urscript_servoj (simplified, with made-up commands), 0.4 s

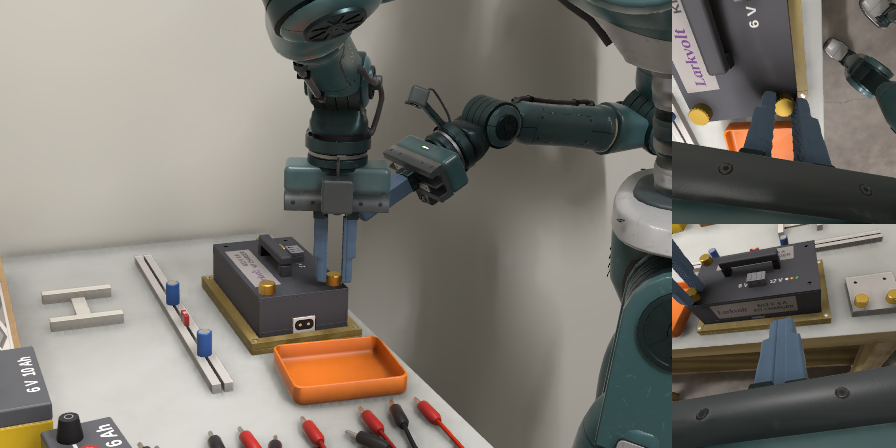R joints -1 25 -47 118 13 -35 3, 362 29 99, 56 68 -47, 78 -63 1, 0. L joints 77 51 -112 120 -115 67 -170, 337 195 77, 1 0 -100, -92 -39 0, 16. Torso joints 508. Base. Camera -40 1138 451, 35 -89 -30, -93 -38 3
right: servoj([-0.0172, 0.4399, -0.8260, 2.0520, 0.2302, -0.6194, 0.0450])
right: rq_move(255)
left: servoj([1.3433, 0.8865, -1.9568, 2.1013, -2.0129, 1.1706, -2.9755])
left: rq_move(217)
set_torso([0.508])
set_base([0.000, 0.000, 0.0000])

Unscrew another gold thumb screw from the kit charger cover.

right: rq_move(254)
left: servoj([1.2944, 0.9021, -1.8986, 2.1013, -2.0222, 1.1947, -2.6123])
left: rq_move(236)
